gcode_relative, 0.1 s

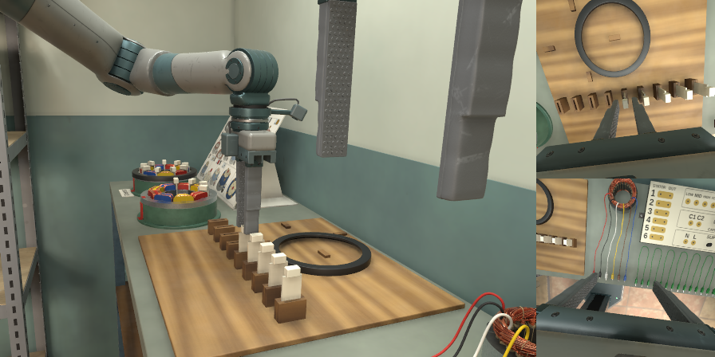R 467 -234 286, 0 0 -100, 0 -100 0, 128. L 527 215 91, -1 0 -100, 0 -100 0, 30. Base. Camera 286 -477 331, 36 91 -21, 93 -37 3

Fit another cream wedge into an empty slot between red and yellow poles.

T2 G91 G1 X0.0 Y0.0 Z0.0 A0.1 B-0.2 C0.0 S0.1
